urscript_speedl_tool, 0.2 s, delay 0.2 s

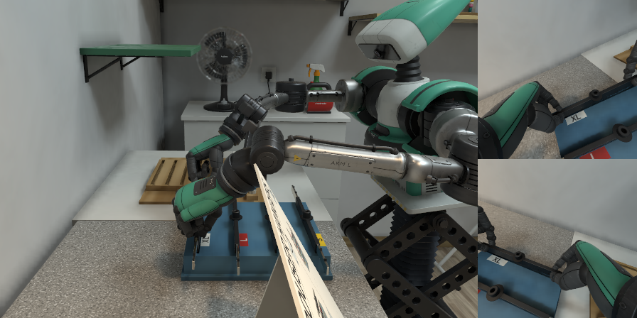R -76 335 826, -2 90 -44, -100 -4 -5, 0, tips 15 37 124, 16 54 126, 7 44 63, -10 42 56, -22 41 51. L -69 339 643, -5 95 31, 100 5 3, 0, tips 15 -37 123, 16 -54 125, 7 -45 63, -10 -43 56, -22 -42 51. Base. Camera 421, 1 30 95, 100 -2 0

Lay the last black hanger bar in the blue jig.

speedl(in_tool([-0.023, -0.003, 0.039, 0.00, 0.11, 0.00]), a=5) # right
rq_move(255) # right
set_thumb([0.000, 0.000, 0.000]) # right
set_index([0.000, 0.000, 0.000]) # right
set_middle([0.000, 0.000, 0.000]) # right
set_ring([0.000, 0.000, 0.000]) # right
set_little([0.000, 0.000, 0.000]) # right
speedl(in_tool([-0.003, 0.002, 0.024, 0.00, -0.10, 0.00]), a=5) # left
rq_move(255) # left
set_thumb([0.000, 0.000, 0.000]) # left
set_index([0.000, 0.000, 0.000]) # left
set_middle([0.000, 0.000, 0.000]) # left
set_ring([0.000, 0.000, 0.000]) # left
set_little([0.000, 0.000, 0.000]) # left
set_base([0.000, 0.000, 0.00])
